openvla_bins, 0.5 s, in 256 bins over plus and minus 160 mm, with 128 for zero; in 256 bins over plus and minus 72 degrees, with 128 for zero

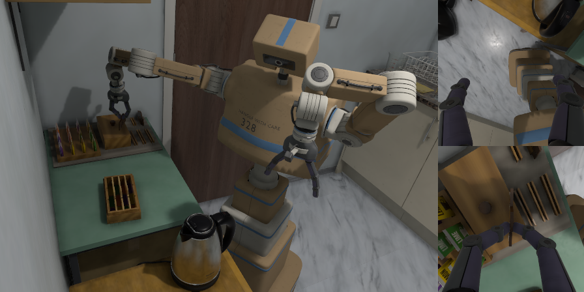R -446 -136 1602, -8 72 69, 99 12 -1, 0, tips 0 -7 145, 0 8 147. L 204 100 991, -10 83 54, -83 -37 42, 126, tips 0 75 146, 0 -74 147. Base. Camera 937, 10 -83 -54

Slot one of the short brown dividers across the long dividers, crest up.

132 180 50 125 159 147 0 128 128 128 128 128 128 128 128 128 128 128 128 255 128 128 128 128 128 128 128 128 128
